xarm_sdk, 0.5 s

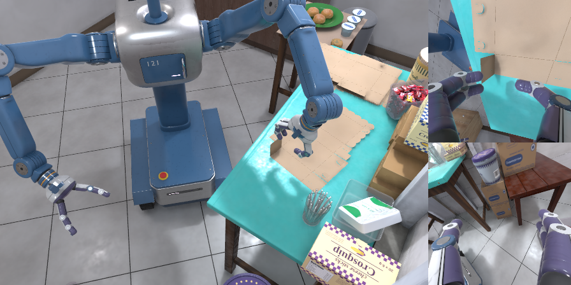R 589 -300 678, 59 65 -48, 63 -74 -24, 126, tips 0 -75 146, 12 74 147, -12 74 147. L 522 364 783, -26 -16 -95, 81 49 -31, 49, tips 0 33 131, 12 -33 132, -12 -33 132. Camera 1124 27 1618, -61 9 -78, 17 98 -2
right.set_servo_cartesian([589.2, -300.1, 677.6, -153.8, -57.8, 17.5])
right.set_gripper_position(850)
right.move_thumb(0.0, -74.9, 145.6)
right.move_index(11.5, 73.6, 146.7)
right.move_middle(-11.5, 73.6, 146.7)
left.set_servo_cartesian([521.8, 363.9, 782.9, -162.1, 0.1, 121.3])
left.set_gripper_position(329)
left.move_thumb(0.0, 33.1, 130.5)
left.move_index(11.5, -32.9, 132.2)
left.move_middle(-11.5, -32.9, 132.4)

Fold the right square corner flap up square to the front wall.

right.set_servo_cartesian([589.7, -299.9, 677.2, -153.8, -57.9, 17.6])
left.set_servo_cartesian([614.6, 421.6, 753.7, -176.0, -0.2, 121.5])
left.set_gripper_position(394)
left.move_thumb(0.0, 38.2, 136.7)
left.move_index(11.5, -37.8, 138.2)
left.move_middle(-11.5, -37.8, 138.4)
